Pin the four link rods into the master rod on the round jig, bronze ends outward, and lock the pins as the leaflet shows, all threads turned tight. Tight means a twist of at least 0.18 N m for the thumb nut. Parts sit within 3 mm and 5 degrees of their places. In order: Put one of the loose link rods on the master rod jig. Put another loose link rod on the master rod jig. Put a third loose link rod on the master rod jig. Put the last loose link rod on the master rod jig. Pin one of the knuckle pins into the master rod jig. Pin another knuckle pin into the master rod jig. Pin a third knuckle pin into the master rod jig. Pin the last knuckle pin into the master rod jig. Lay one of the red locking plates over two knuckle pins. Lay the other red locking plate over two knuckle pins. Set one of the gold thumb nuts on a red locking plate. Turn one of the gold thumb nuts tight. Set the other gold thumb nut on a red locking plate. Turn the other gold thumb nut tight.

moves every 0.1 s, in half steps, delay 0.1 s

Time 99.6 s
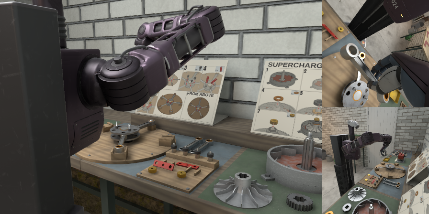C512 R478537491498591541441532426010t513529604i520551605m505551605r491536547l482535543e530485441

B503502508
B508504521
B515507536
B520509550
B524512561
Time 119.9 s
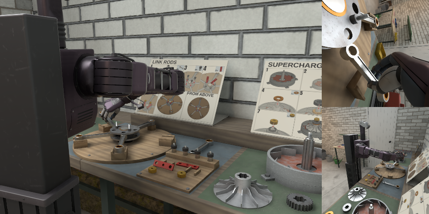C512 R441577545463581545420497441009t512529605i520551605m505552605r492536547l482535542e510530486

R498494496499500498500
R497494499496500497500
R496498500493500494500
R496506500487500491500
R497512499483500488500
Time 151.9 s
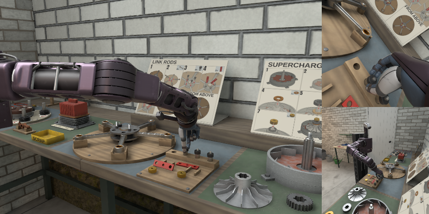C512 R520583468500600500525500597018t513524605i520553606m506555605r492534555l482533550e474518398

Rt500500499i500498499m500495500
Rt501505499i499496499m500499500
Rt501511497i499495498m499498498r500500499l500500499
Rt501513497r500500497l501500498
Rt501510498
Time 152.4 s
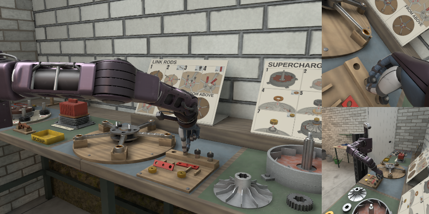C512 R520583468500600500525500597014t512524605i520551606m505553605r492534555l482533549e474518398

Rm500497499l501500498
R497492500r500500498l500500498
R497470500i499494499r500500498
R497440500m500496499r500500498l500500498
R492406503501498496500t502509497i498494498r500500498e491458479
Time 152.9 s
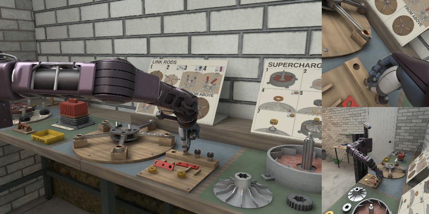C512 R520580468500600500525500597014t512525605i521551606m505553605r492534551l482533546e474516397

R482388508503496490500r500500498l500501498e490450475
R454400524511486475500t502511497i498494498m500496498r500501498
R422426542518474460500i499493498m500495498r500501498
R394454557522464453500l500501499
R383472566521458454500m500496498r500501499
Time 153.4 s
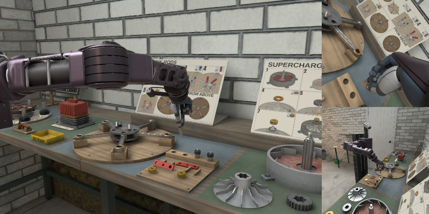C512 R511560474518598509513489598014t512525605i520551606m505553605r492535548l482534544e470509388

R379488570516456466500l500501499
R382494573511456478500e509492526
R382498573502456491500e515480544
R385498573494456500500
R388502578485456508500
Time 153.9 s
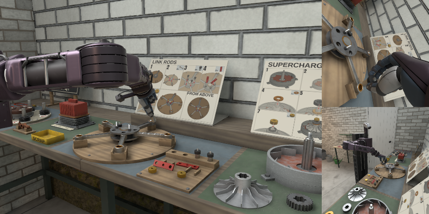C512 R487557489533591527479480596014t512525605i521550606m505553605r492535548l482535543e471508391

R394506583477458517500
R396506582466460524500
R398510573460460529500
R409520557461466527500e500504621
R429534540469474524500e495514595
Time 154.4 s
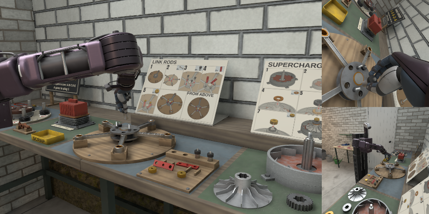C512 R459559509509599511447495584014t512525605i521550606m505553605r492535548l482535543e475503424

R459544520481486513500e496518557
R482546506
R496532499
hold
hold
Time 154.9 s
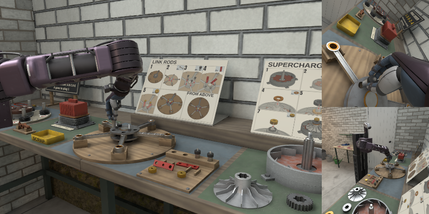C512 R452568512500600500440500580014t512525605i521550606m505553605r492535548l482535543e475507431

hold
R498510499499500504500
R498522499498500506500
R498532499498500506500
R497532500
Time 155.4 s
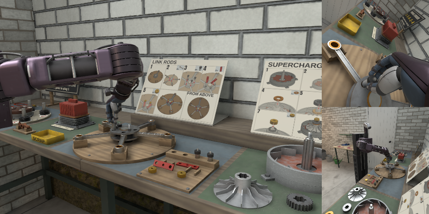C512 R452571512497600499440499580014t512525605i521550606m505553605r492535548l482535543e475509432

R496530499
R497528500
R497518500
R497508500
hold
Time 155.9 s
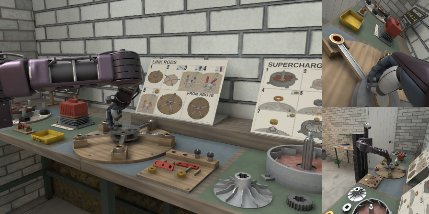C512 R452577512497600499440499580014t512525605i521550606m505553605r492535548l482535543e475514433

hold
Rt501509498i498495498m500497499r500501499
Rt500503500i499498500m500499500r500500499
Rt500499500i500501500m500501500r500499500
Rt500497500i501503500m500503500r500500501
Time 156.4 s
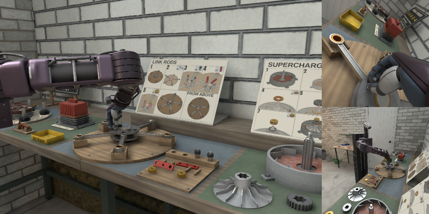C512 R452577512497600499440499580016t512524605i520551606m505553605r492535547l482535543e475514433

Rt500495500i500505500m500505500
Rt501491499i500512499m500510500r500500503l500499503
Rt501495499i499509499m500506500r500499503l500499502
Rl501498505
Ri500501500r500498503l500500503
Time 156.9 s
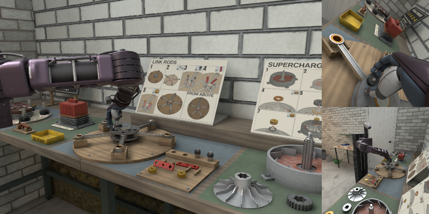C512 R452577512497600499440499580032t513517604i520562605m505562605r492535551l482534546e475514433

Rr500498503
Rl500500501
Rr500501503l501499502
R498494499l501499502
R498468499r500500501
R507442495503504497500r500500501e500464482
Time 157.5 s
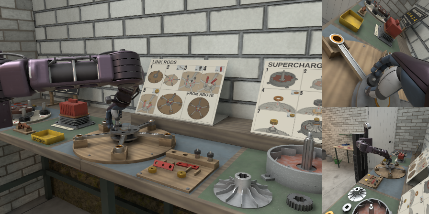C512 R452577512497600499440499580032t513517604i520562605m505562605r492534555l482533549e475514433

R538440480517514486500e504456440
R573458457533524473500
R601480431541534467500
R608496416541538467500
R609504412533540473500
